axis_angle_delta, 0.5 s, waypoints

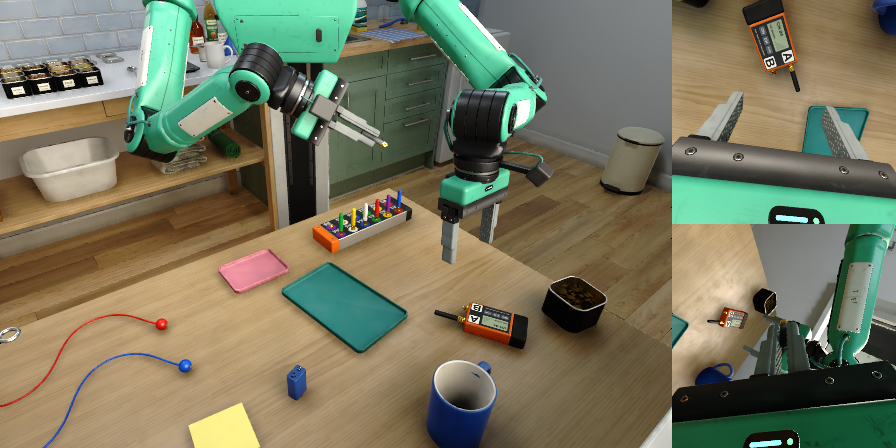R 520 173 1089, 0 87 -49, -37 45 81, 8. L 646 333 955, 10 5 -99, 62 -78 2, 85. Camera 1234 121 1372, -84 0 -54, -1 100 1

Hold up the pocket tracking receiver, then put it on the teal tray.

right position: 0.0 0.0 0.0; rotation: 0.01 -0.87 0.49 18.8; gripper: 0.0
left position: 1.9 1.3 -5.5; rotation: 0.27 -0.14 0.95 26.0
